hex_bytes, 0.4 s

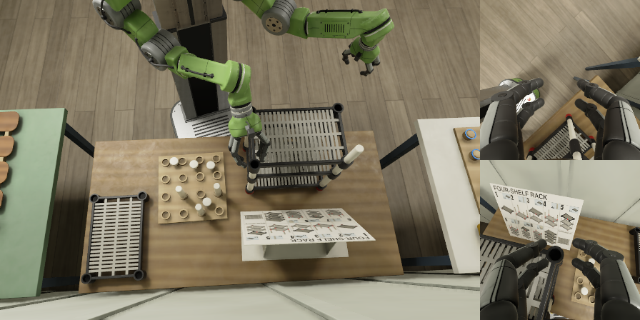R 52 881 318, 20 77 -61, -95 1 -31, 39, tips 18 -28 147, 18 27 147, -18 28 147, -18 -28 147. L 459 950 720, 18 96 20, 74 0 -67, 52, tips 18 34 147, 18 -34 146, -18 -34 146, -18 34 147. Base. Camera 1266, 2 94 33, 100 -2 0

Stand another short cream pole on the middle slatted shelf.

5C1BDD96063480FA06AFA800800800800800800800800800800800800800800800800800800970800800800800800800800800800800800800800800800
